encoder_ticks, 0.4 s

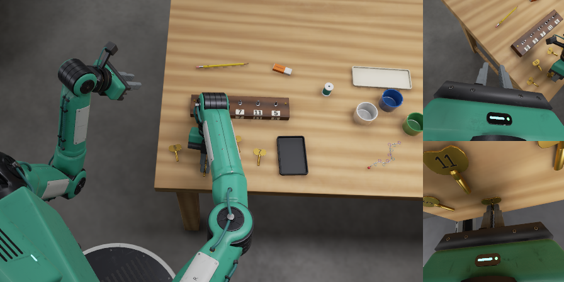R joints 78 -20 -104 42 -80 109 19, 527 129 16, -41 -41 -81, 70 -71 0, 5. L joints 12 13 27 137 23 -113 172, 481 423 152, 64 4 -76, 6 -100 -1, 25. Torso joints 608. Camera 283 -223 1212, 24 32 -92, 81 -58 1
2931,1826,870,2528,1138,3284,2268,5,2186,2196,2361,3602,2307,761,4005,25,608

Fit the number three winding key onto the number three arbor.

2966,1845,891,2576,1121,3236,2243,0,2186,2196,2361,3602,2307,761,4005,25,608
